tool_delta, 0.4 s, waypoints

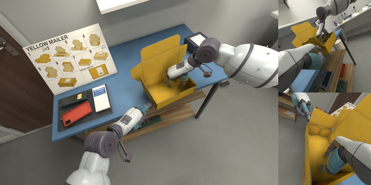R 126 620 438, 4 100 -2, -98 4 18, 16, tips 21 33 153, 22 85 156, 9 54 93. L -74 627 241, 16 95 27, -50 31 -81, 0, tips 37 -102 108, 34 -157 138, 8 -54 93. Base. Camera 1426, -10 83 55, 99 12 0

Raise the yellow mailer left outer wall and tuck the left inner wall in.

R501498520504500500505t500501500i499511501m500500500 L480480497494507520500t500500500i498509506m500500500
